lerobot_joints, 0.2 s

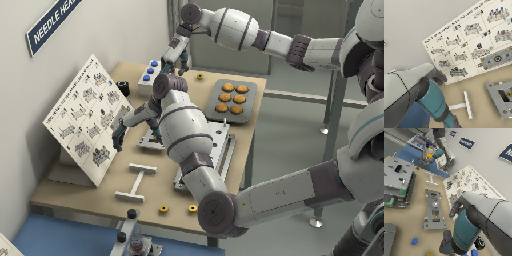R joints 42 51 -9 74 83 -85 -58, 690 -547 149, 2 3 -100, 58 81 4, 24, tips 24 28 133, 25 90 135, 9 54 93. L joints 64 2 -58 85 13 -100 65, 733 -157 154, -3 3 -100, -98 -21 3, 119, tips 22 14 152, 30 -130 153, 6 -130 155. Torso joints 554. Base. Camera 322 1166 1349, 14 -76 -64, -99 -15 -3
{"right_j1.pos": 42.1, "right_j2.pos": 50.8, "right_j3.pos": -8.8, "right_j4.pos": 74.0, "right_j5.pos": 83.1, "right_j6.pos": -84.6, "right_j7.pos": -58.5, "right_grip.pos": 20, "right_thumb_x.pos": 23.9, "right_thumb_y.pos": 27.9, "right_thumb_z.pos": 133.2, "right_index_x.pos": 24.7, "right_index_y.pos": 89.8, "right_index_z.pos": 135.2, "right_middle_x.pos": 8.7, "right_middle_y.pos": 54.3, "right_middle_z.pos": 93.0, "left_j1.pos": 63.7, "left_j2.pos": 2.4, "left_j3.pos": -57.9, "left_j4.pos": 85.0, "left_j5.pos": 12.6, "left_j6.pos": -100.2, "left_j7.pos": 65.4, "left_grip.pos": 100, "left_thumb_x.pos": 22.0, "left_thumb_y.pos": 14.1, "left_thumb_z.pos": 151.8, "left_index_x.pos": 29.7, "left_index_y.pos": -130.1, "left_index_z.pos": 153.0, "left_middle_x.pos": 5.8, "left_middle_y.pos": -130.5, "left_middle_z.pos": 155.0, "t1.pos": 554.1, "forward.pos": 0.0, "left.pos": 0.0, "turn_left.pos": 0.0}

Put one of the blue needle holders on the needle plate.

{"right_j1.pos": 48.0, "right_j2.pos": 49.2, "right_j3.pos": -10.5, "right_j4.pos": 64.8, "right_j5.pos": 79.1, "right_j6.pos": -82.0, "right_j7.pos": -59.3, "right_grip.pos": 18, "right_thumb_x.pos": 23.9, "right_thumb_y.pos": 28.9, "right_thumb_z.pos": 132.2, "right_index_x.pos": 24.7, "right_index_y.pos": 86.8, "right_index_z.pos": 134.2, "right_middle_x.pos": 8.7, "right_middle_y.pos": 54.3, "right_middle_z.pos": 92.0, "left_j1.pos": 63.7, "left_j2.pos": 2.4, "left_j3.pos": -57.9, "left_j4.pos": 85.0, "left_j5.pos": 12.6, "left_j6.pos": -100.2, "left_j7.pos": 65.4, "left_grip.pos": 100, "left_thumb_x.pos": 22.0, "left_thumb_y.pos": 14.2, "left_thumb_z.pos": 151.9, "left_index_x.pos": 30.1, "left_index_y.pos": -130.0, "left_index_z.pos": 154.0, "left_middle_x.pos": 5.9, "left_middle_y.pos": -131.2, "left_middle_z.pos": 154.9, "t1.pos": 554.1, "forward.pos": 0.1, "left.pos": 0.0, "turn_left.pos": 0.0}
